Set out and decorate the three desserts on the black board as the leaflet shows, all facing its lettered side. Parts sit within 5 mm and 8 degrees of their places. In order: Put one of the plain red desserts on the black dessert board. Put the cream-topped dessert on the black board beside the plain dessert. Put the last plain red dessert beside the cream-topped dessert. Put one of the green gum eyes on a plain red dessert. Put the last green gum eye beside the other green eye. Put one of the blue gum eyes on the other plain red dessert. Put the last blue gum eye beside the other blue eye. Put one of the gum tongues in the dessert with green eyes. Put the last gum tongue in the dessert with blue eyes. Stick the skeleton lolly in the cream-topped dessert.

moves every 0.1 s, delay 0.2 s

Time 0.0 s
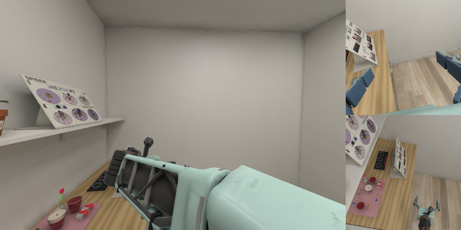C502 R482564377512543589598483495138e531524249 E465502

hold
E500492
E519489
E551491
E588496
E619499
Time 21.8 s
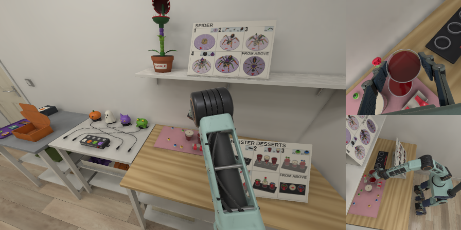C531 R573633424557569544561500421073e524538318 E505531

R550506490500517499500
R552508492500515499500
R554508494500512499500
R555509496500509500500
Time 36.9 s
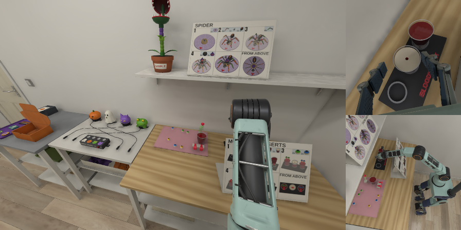C531 R628642411559574532547501412090e553544322 E505531

R447493508499488500500
R447495509500487501500
R447497509500487501500
R446498509500487500500
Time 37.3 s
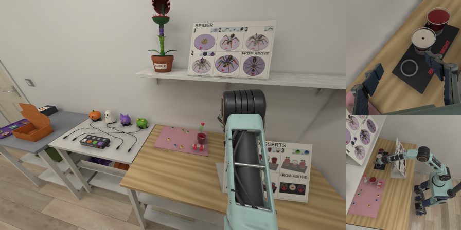C531 R602638415551574544565501424100e543536318 E505531

R447499509500487500500
R448500509500487500500
R448502509499488500500
R447504510499490501500
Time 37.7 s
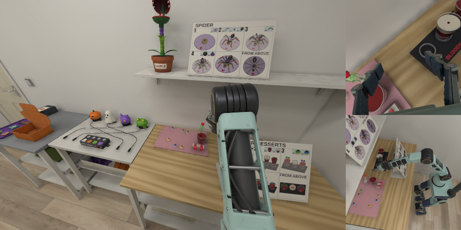C531 R581638418543574552577500436100e534533314 E505531

R449506510500491501500e479503501
R458510510500493500500e478506504
R468513509500495500500
R483515508500497500500
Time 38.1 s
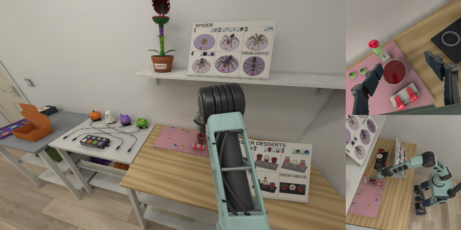C531 R558641423535574557585500448100e526534315 E505531

R495513506
R501508503
hold
hold
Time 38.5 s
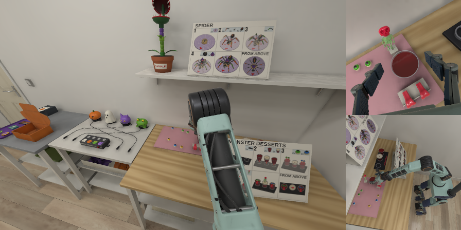C531 R556646425534574558586500449100e522538318 E505531

hold
R500502500
R500504501
R500505502
R501505502
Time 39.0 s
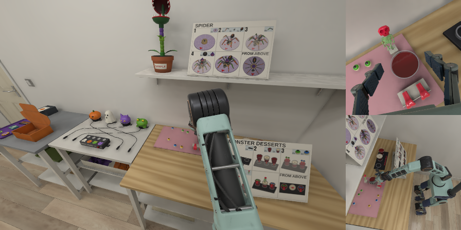C531 R556647425534574558586500449100e522539318 E505531

R501505502
R501505502
R501505502
R501505502
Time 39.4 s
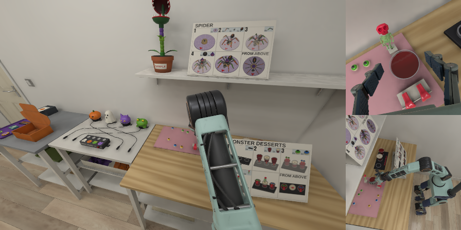C531 R556649426534574558586500449100e521540320 E505531

R501505502
R501505502
R501506501
R501506501
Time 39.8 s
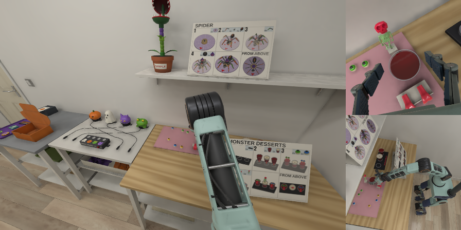C531 R556651427534574558586500449100e521542321 E505531

R501506502
R501505502
R501505502
R500505502
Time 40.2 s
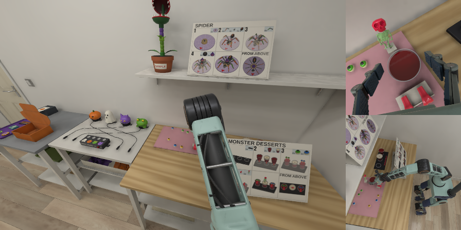C531 R557654427534574558586500449100e520544322 E505531

hold
hold
hold
R500500500500500500468
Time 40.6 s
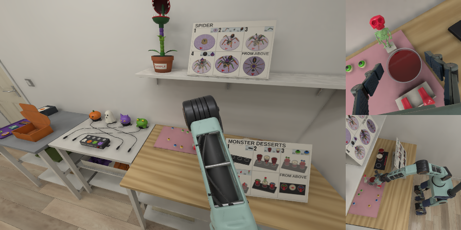C531 R557655428534574558586500449100e520545323 E505531

hold
hold
hold
R500500500
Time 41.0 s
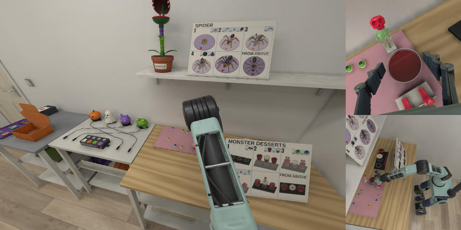C531 R557655428534574558586500449080e520545323 E505531

hold
R500500500500500500492
hold
hold
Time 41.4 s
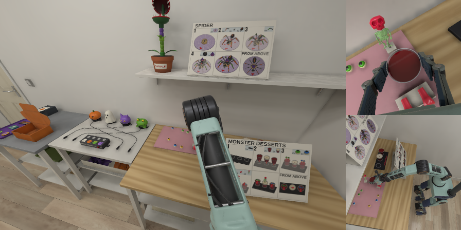C531 R557655428534574558586500449073e520545323 E505531

hold
hold
R500491500
R502483499500500500504
R509477497500503501500
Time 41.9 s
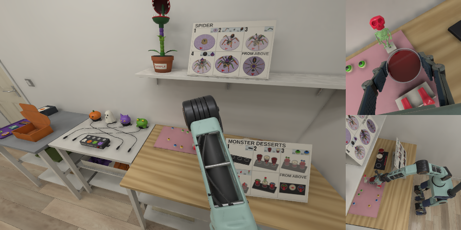C531 R557654428534574558586500449072e520544322 E505531

R517477495500508501500
R525482493500512500500
R531489492500515500500
R532495493500517500500
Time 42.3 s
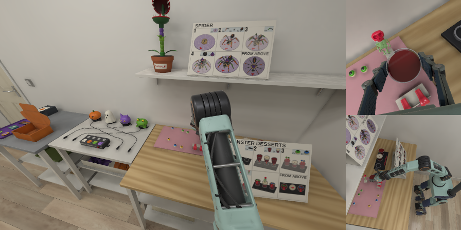C531 R562646426538575555582501442073e526539320 E505531

R532497494500517499500
R533500494500517499500
R536501493500517500500
R537505493500513500500
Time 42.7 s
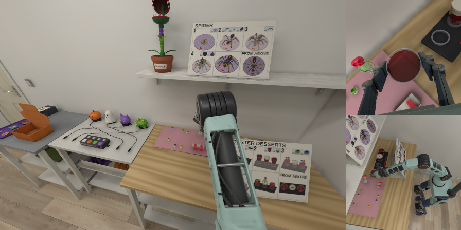C531 R576644423550575544565500424073e529542322 E505531

R533507494500509499500
R524508496500505499500
R514506498
R506503499
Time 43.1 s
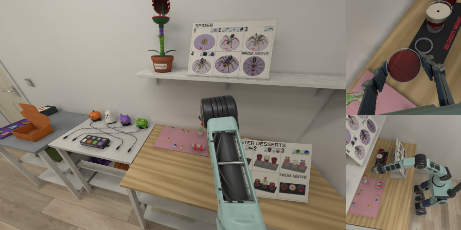C531 R591646420558575533550500414073e534546326 E505531

hold
R500499499
hold
R501499500
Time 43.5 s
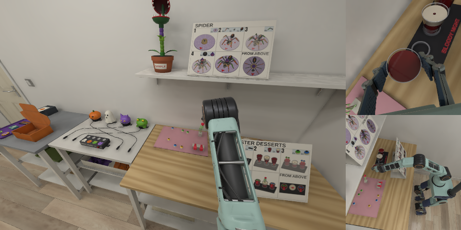C531 R594648420558574533550500413073e535547326 E505531

R508500499
R517501496
R529502494
R537502493
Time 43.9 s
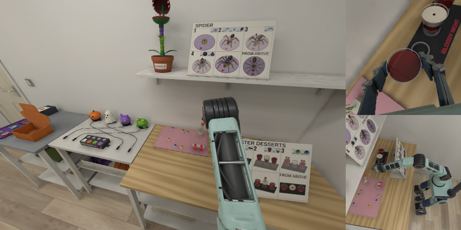C531 R596648420558574533550500413073e537547326 E505531

R537502492
R531502494
R520506496
R511510497
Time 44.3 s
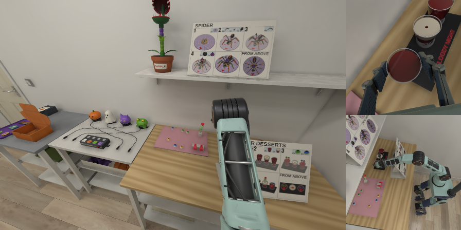C531 R611649417558575533550500413073e545547326 E505531

R503511499
R500509500
R500506500
hold
